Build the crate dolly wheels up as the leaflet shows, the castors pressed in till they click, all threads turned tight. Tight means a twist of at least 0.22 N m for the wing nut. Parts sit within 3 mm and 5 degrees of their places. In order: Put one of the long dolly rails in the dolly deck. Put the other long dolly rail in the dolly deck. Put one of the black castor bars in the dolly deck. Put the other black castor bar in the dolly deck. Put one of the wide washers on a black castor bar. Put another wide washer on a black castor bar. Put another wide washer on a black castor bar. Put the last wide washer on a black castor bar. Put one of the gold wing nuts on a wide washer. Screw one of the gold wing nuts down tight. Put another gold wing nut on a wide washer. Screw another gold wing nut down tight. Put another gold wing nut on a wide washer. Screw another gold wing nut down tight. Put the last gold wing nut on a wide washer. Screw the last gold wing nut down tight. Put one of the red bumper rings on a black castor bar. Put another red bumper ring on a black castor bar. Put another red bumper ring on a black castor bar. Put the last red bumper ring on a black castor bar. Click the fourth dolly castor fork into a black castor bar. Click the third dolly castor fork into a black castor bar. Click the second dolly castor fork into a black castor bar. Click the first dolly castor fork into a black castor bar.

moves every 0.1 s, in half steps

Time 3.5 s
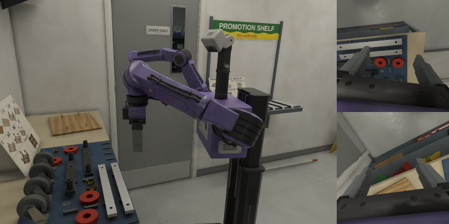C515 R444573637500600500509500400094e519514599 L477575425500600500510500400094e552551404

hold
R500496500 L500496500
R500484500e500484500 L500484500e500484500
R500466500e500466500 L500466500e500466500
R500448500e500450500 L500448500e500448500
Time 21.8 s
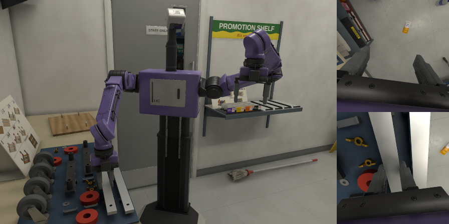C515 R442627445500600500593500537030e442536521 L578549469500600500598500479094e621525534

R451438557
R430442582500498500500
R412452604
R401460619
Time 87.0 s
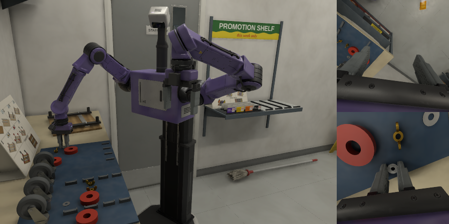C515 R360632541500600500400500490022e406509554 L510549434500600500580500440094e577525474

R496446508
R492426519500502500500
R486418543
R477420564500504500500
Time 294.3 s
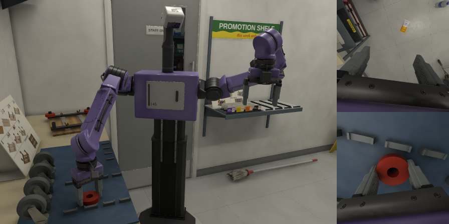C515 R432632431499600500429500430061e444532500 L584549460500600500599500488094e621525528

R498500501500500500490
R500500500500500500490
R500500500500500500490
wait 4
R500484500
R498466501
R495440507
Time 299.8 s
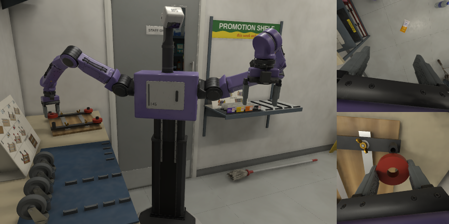C515 R317609603499600500429499429061e375514558 L583549460500600500599500488094e621525528

R527524457
R522528464
R517532476
R508528488499500498500
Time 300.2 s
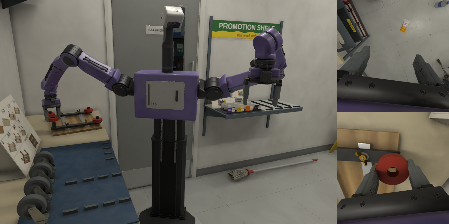C515 R320614598499600501429499429061e377513555 L584549460500600500599500488094e621525528

R505524496
R502520499
R500516500
hold
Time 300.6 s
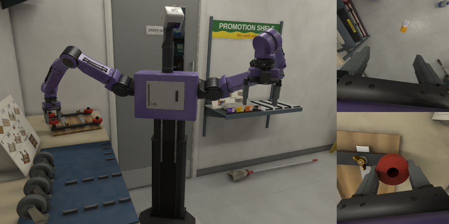C515 R320617597499600500429500429061e376514556 L584549460500600500599500488094e621525528

hold
R500502500
hold
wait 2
R500512500
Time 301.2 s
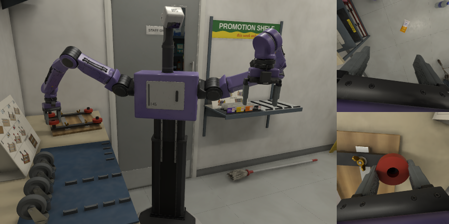C515 R320618597499600500429500429061e375514556 L584549460500600500599500488094e621525528

R500524500
R500534500
R500536500
R500530500
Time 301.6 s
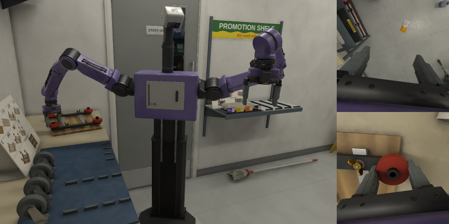C515 R320622597500600500429500429061e374516557 L584549460500600500599500488094e621525528

R500520500
hold
R500504500500500500520
hold
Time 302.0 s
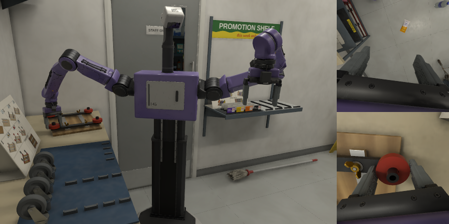C515 R320625597499600500429500429080e373518557 L584549460500600500599500488094e621525528

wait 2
R500498500
R503484500
R502464499
R505438491500496500500
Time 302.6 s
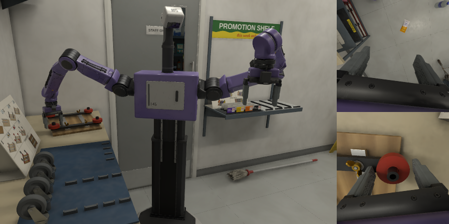C515 R320623597500600500429500429081e374517557 L583549460500600500599500488094e621525528

R511416481500490500500
R518408462500486500500
R528408442500482500476e558442448
R537416416500478500500
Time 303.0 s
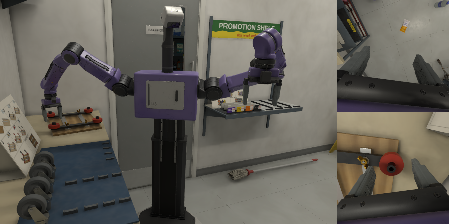C515 R322610592499600500434499425063e380508552 L584549460500600500599500488094e621525528

R549426391500474500500
R558440371500468497500
R565450358500466497500
R569462349500462497500
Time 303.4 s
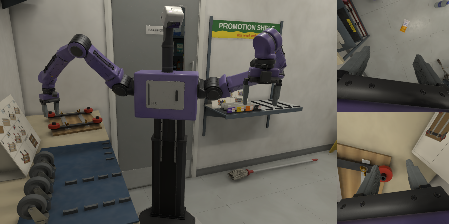C515 R329600577499600500444499417057e394499541 L584549460500600500599500488094e621525528

R569470344499460498500e605472436
R571480343499456498500
R572486341499456498500
R571492340499454498500
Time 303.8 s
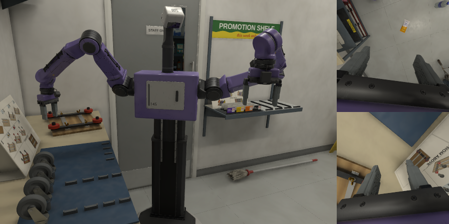C515 R341595550499600500467500406057e411495531 L584549460500600500599500488094e621525528

R571494340500456497500
R572498341500454497500e580502466
R572500341499454498500e575508465
R571502340499456498500
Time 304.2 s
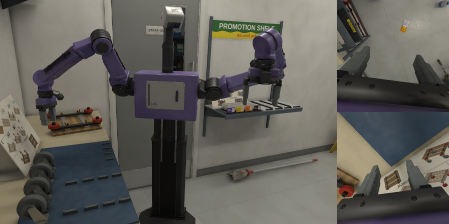C515 R352594525499600501491501400057e425495525 L584549460500600500599500488094e621525528

R571502340499458498500
R571502340499458498500
R571502340499460498500e545522474
R573502338499462498500e537528470
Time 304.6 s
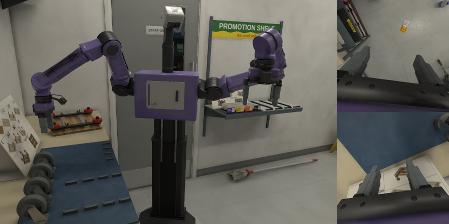C515 R363594500499600501514501401057e434498521 L584549460500600500599500488094e621525528

R571504340499464498500e530532468
R567506348499470498500e520532468
R562506360499474498500e515534470
R552506386499480498500
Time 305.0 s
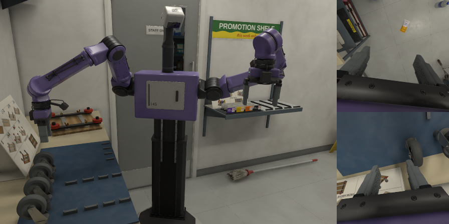C515 R374594476499600501531501405057e438503516 L584549460500600500599500488094e621525528

R541510413499486498500
R526516446
R513522472497496500500
R504518489
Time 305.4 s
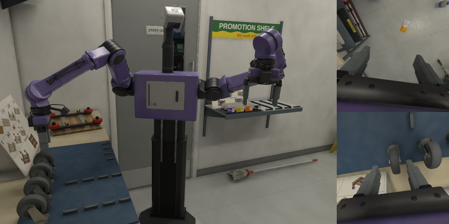C515 R379597465500600501537501407057e438507513 L584549460500600500599500488094e621525528

hold
hold
hold
hold
R501512502
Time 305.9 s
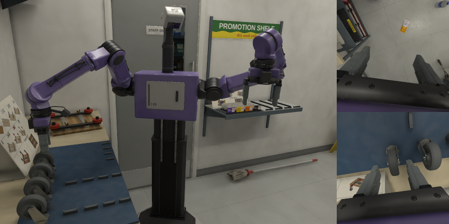C515 R379598464500600500537500407057e438507512 L584549460500600500599500488094e621525528

R503528500
R504552502
R503568500
R501578502e490536475
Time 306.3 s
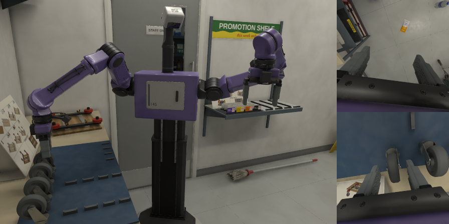C515 R380606464500600500537500407057e437509511 L584549460500600500599500488094e621525528

R500578500e490538475
R500570500e490536478
R500558500500500500500e491530482
R500544500
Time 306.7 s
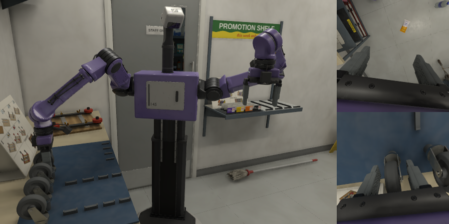C515 R380616464500600500537500407057e436515507 L584549460500600500599500488094e621525528

R501530502
R501518502
hold
R500504500
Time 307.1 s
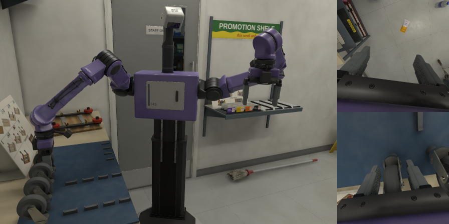C515 R380620464500600500537500407057e435517506 L584549460500600500599500488094e621525528

R500502500500500500460
R500500500500500500460
R498500501500500500460
R500500500500500500490
R498500501500500500490
R498500501500500500490
hold
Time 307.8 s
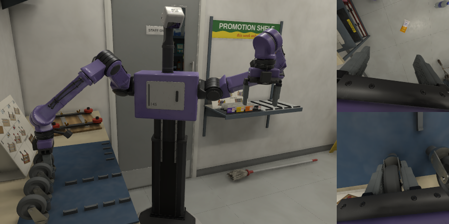C515 R380620464500600500537500407035e435517506 L584549460500600500599500488094e621525528

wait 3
R500484500
R500464500
R500436503
R496416511
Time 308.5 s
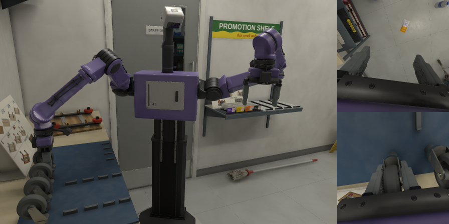C515 R380616464500600500537500407035e435515507 L583549460500600500599500488094e621525528

R487408531500502500500e515452531
R474412554
R459424587
R445436614500502500500
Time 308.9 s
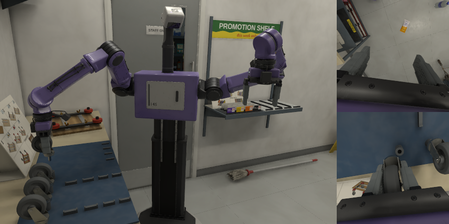C515 R376602471500600500536500407035e437507513 L584549460500600500599500488094e621525528

R437448636500504500500
R432460648e475452546
R429470655502504499500e469460541
R428478656502504499500
